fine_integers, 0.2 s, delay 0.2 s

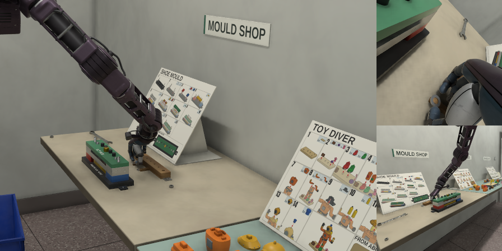R 413 -254 6, 0 0 -100, 26 97 0, 13, tips 14 21 90, 14 58 91, 5 36 62, -8 34 56, -18 33 50. Base. Camera -592 -1534 594, 67 69 -27, 72 -69 4
41322,-25428,574,4037,31118,2,1313,1433,2120,9022,1431,5757,9149,515,3630,6217,-825,3374,5569,-1826,3288,4990,0,0,0

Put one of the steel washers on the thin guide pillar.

41298,-25426,466,4037,31109,-5,585,1433,2620,9022,1431,5257,9149,509,3649,6179,-826,3377,5541,-1811,3289,4994,-3,-10,-1
